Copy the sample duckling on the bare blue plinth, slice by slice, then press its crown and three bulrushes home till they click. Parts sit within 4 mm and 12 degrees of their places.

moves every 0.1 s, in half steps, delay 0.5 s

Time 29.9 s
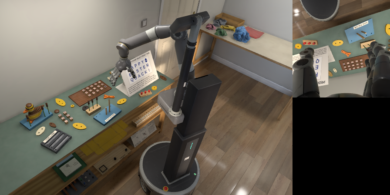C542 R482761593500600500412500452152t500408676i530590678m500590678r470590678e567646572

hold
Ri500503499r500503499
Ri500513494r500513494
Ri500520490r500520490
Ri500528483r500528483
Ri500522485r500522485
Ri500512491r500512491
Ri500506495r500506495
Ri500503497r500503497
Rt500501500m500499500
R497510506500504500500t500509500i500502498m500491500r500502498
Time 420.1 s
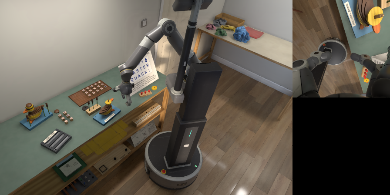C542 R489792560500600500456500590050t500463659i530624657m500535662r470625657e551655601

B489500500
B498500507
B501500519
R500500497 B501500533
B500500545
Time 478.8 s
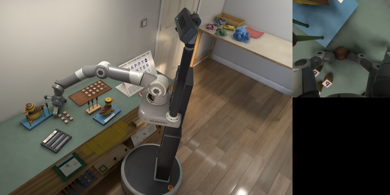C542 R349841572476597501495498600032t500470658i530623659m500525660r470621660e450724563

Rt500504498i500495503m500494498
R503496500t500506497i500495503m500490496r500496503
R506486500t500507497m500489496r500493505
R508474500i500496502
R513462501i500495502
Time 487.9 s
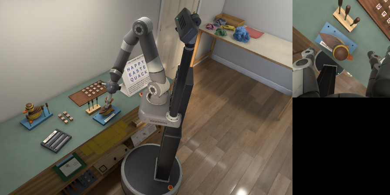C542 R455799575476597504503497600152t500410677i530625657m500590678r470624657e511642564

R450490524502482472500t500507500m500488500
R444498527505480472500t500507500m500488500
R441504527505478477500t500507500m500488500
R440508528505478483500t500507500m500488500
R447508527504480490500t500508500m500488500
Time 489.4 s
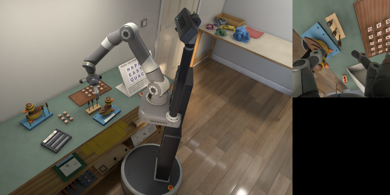C542 R428795589508599508466495594073t500443676i530625657m500539678r470625657e491656573

Rt500513499
Rt500513499
Rt500504499m500495499
Rt500509497i500496503m500484494r500495504
Rt500505500i500500499m500501500r500501500
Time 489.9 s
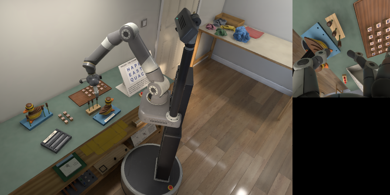C542 R428795589508599508466495594046t500458677i530625657m500527678r470625657e491656573

R501504499i500501499m500505501r500501499
R506512497499500501500t500499501m500508503
R508526497t500501501m500504501
R504542498
R500548500m500501500
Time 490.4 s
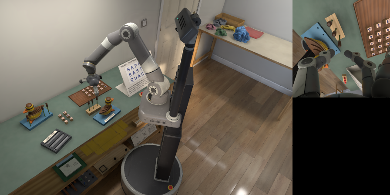C542 R428795589508599508466495594021t500471675i530622659m500515675r470622659e491656573

R499542501t500501500
R500530500500500500500
R501520499
R500512500
R500506500
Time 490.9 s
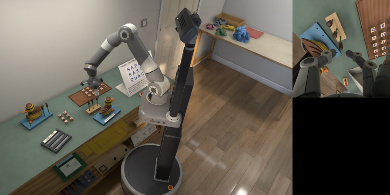C542 R429802588508599507466496594027t500474676i530625657m500523678r470624657e489658574

hold
hold
hold
Rt500505500m500495500
hold
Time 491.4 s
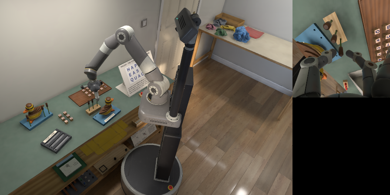C542 R429809589508599507466496594026t500474676i530625657m500524678r470624657e484662575

Rt500505500
Rt500505500m500495500
Rt500505500m500495500
Rt500505500m500495500
Rt500505500m500495500
Rt500508497i500497503m500487495r500498502
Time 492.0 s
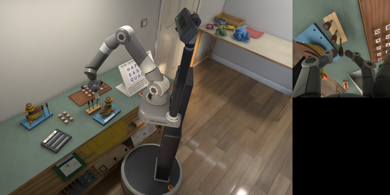C542 R429809588508599507466496594019t500478676i530625657m500520678r470624657e484662575

Rt500516492i500493506m500474487r500493506
Rt500523488i500493506m500464479
Ri500492506r500492506
Rt500523489i500492506m500464480r500492506
Ri500492506r500492506
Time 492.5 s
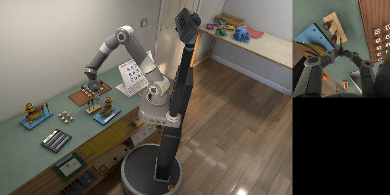C542 R429809588508599507466496594010t500483677i530625657m500516679r470624657e484662575

Ri500492505r500492505
Ri500492505r500492505
R500494500i500492505r500492505e506498508
R503484500500502500500i500492505r500492505
R504470501500504500500i500493504r500492504
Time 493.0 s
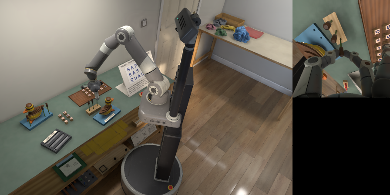C542 R429809588508599507466496594007t500484675i530614666m500514678r470614666e484662575

R507458501500508500500
R514454502499518499500
R524456506497534500500i500498500r500496501
R534466510499546501500
R541480512500552500500i500498501r500498501
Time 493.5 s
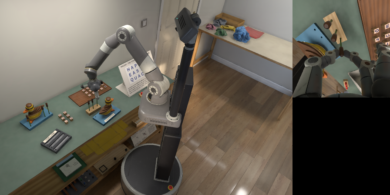C542 R430807589508599507467496594007t500484675i530602673m500514678r470602673e485661576

R543492510499556499500i500497501
R543498513499556499500
R544500512500556500500
R546500510500556500500
R543500510500554500500e521490504
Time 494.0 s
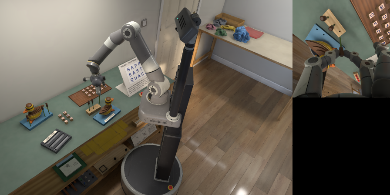C542 R436796590509600504496496600007t500484675i530597675m500514678r470594676e494654573

R537504510500550500500e520492505
R533508509499542499500e511494503
R527510506499534499500
R520512505500526500500
R513510504500516500500
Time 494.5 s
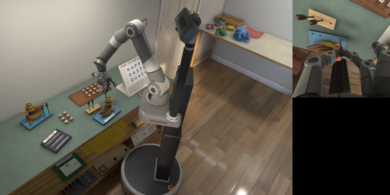C542 R448795593509600499548497588007t500484675i530594676m500514678r470595676e499650571

R507506501500508500500
hold
R501500499
hold
R500500500500502500500
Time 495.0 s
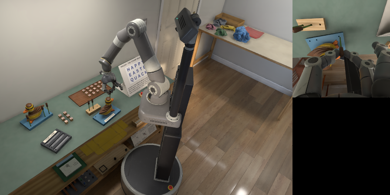C542 R456798595508600495575497566007t500484675i530594676m500514678r470595676e502649572

R500500500
hold
R496504496500500497500
R487510488500500494500
R484516485501498493500
R490516493
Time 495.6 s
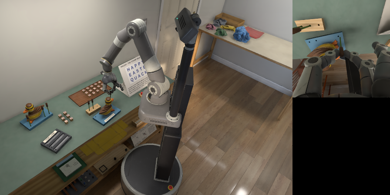C542 R456798595508600495577497564007t500484675i530594676m500514678r470595676e501649572

R499516499
R501516501
R500514500
R499510499
R501508499
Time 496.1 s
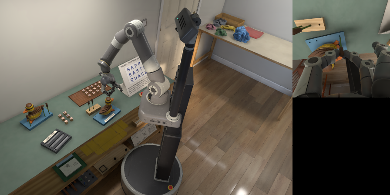C542 R454800593512599495576494564007t500484675i530594676m500514678r470595676e498651572

R501508499
R500508500
R499508501
R500506500
hold
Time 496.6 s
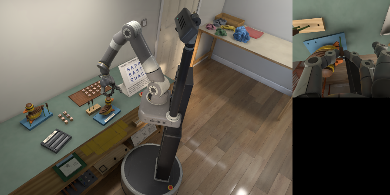C542 R454804593512599495576494565007t500484675i530594676m500514678r470595676e495653573

hold
hold
R499508501
R499514501
R500518500
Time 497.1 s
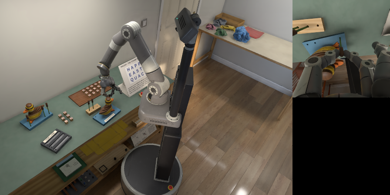C542 R454806593512599495576494565007t500484675i530594676m500514677r470595676e494654573

R500516500
R500514500
R500514500
hold
R501508501
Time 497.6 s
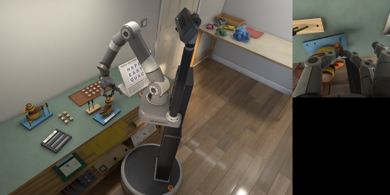C542 R454808593512599495576494565006t500485675i530594676m500514677r470595676e493655574

hold
hold
R500504500
R500500500
R500498500
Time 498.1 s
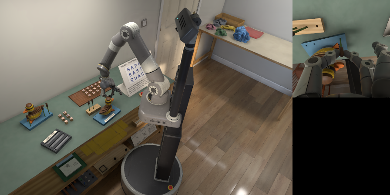C542 R454809593512599495576494565006t500485675i530594676m500514677r470595676e492656574

R501496501
hold
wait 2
R500500500t500512495m500481491
R500502500t500500499m500499500
R500504500t500498500m500501500
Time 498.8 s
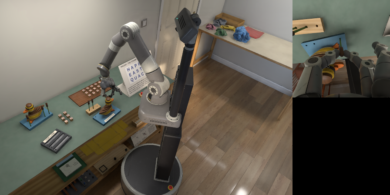C542 R454809593512599495576494565007t500485675i530594676m500514678r470595676e492656574

Rt500497500m500502500
Rt500497500m500503500
R500500500t500492500i500509496m500508500r500509496
Rt500492500i500516491r500519490
Ri500517491r500523486
Ri500516490r500518487
Ri500513491
R499496501i500512490m500499500r500508493
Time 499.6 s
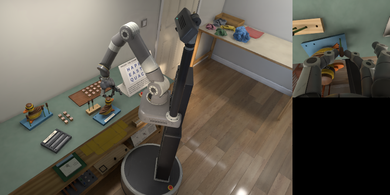C542 R454809593512599495576494565014t500481675i530594676m500518678r470595676e492656574

R492478503500494500500t500503500i500506495m500494499r500503498
R482460508500484500500t500501501i500505496m500499500r500504497
R468456514499468501500t500502500i500502499m500496499r500501500
R455464521499454501500t500499500i500502499m500502500r500501499
R445476523500444500500e495510514
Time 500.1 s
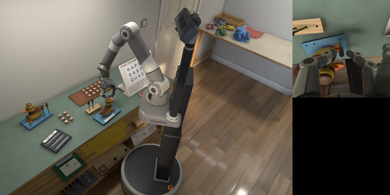C542 R454809593512599495576494565028t500474675i530618663m500524678r470620661e492656574

R444486516500440500500t500499500
R446490507499440501500i500501499
R449488498499440501500
R453488488500440503500
R457490478500440503500
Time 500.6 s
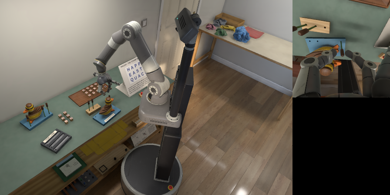C542 R445800597512599499555495584024t500475676i530625657m500522678r470624657e494654573

R462490467500440500500
R465490458500440500500
R472492454500444500500e497498494
R478496454500450500500
R482500461500460500500
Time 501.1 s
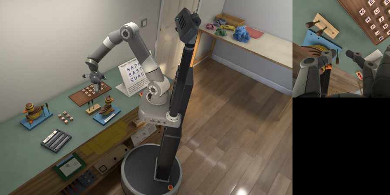C542 R431796597510599505499496600026t500474676i530623658m500523678r470625657e491657576

R485502466500468500500
R491502475499478501500
R494502483499486501500
hold
hold
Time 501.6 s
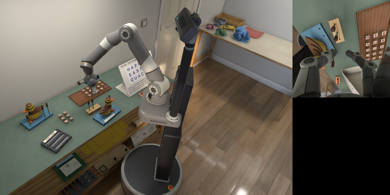C542 R423795585507599509448496586026t500474676i530623658m500523678r470625657e489657573

R500500500500500500500
hold
R500502500
R501510501
R504520501
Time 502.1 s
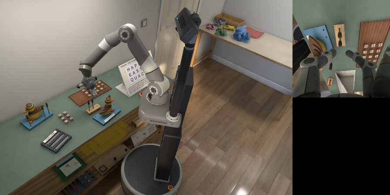C542 R421795581505599510436496577026t500474676i530623658m500523678r470625657e488657572

R504534501
R501546499
R499546499
R500538500
R500524500
R501516499
R500508500
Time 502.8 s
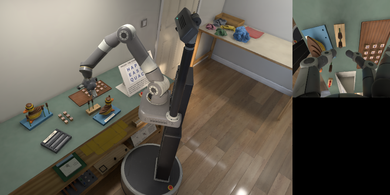C542 R422799581505599510436496577026t500474676i530623658m500523678r470625657e486659573

hold
hold
hold
Rt500504500m500496500
hold
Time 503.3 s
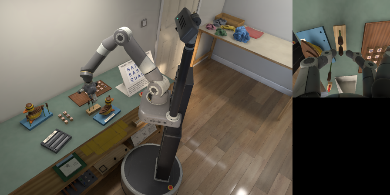C542 R421809581505599510436496577026t500474676i530623658m500523678r470625657e481664574

Rt500504500m500496500
Rt500504500m500496500
Rt500504500m500496500
Rt500504500m500496500
Rt500504500m500496500
Rt500504500m500496500
Rt500504499i500501499m500493498r500499501
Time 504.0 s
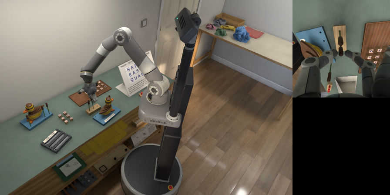C542 R421809581505599510436496576019t500478676i530623658m500520678r470625657e481664574

Rt500511495i500497502m500482491r500495504
Rt500518491i500494505m500471484r500493506
Rt500520490i500492507m500469483r500493506
Rt500520491i500493505m500469484r500492506
Rt500520491i500495504r500492506
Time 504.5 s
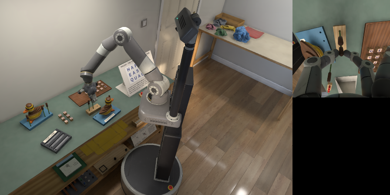C542 R421809581505599510436496576011t500482676i530623658m500516678r470625657e481664574

Ri500495503r500492506
Ri500494504r500492505
Rr500492505
R501494499i500495503
R501484499500502500500r500494504
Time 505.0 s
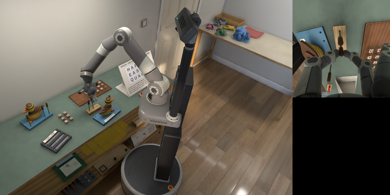C542 R421809581505599510436496576007t500484675i530613667m500514677r470617664e481664574

R504470498500504500500
R508458494500506500500i500498501r500496502
R517454485499512501500i500498501r500500499e534470496
R526458478496520502500e539468493
R535472475494526503500t500521490i500498501m500467482r500498501e534470488
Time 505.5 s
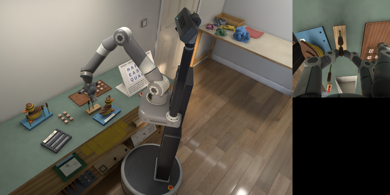C542 R421809581505599510436496576007t500484675i530606672m500514677r470605672e481664573

R536488471494528503500t500522490i500498501m500466482r500495502
R535500472497526500500i500498501
R528506477499522499500i500498501
R519508483499516501500m500466481r500498501
R514506488500510500500
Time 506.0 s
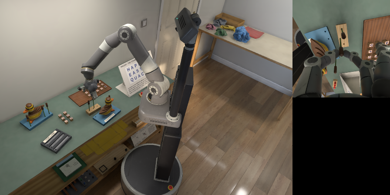C542 R425798578504600508444496583007t500484675i530602673m500514677r470601674e489657571

R508504494500506500500
hold
hold
hold
R510506493501498499500
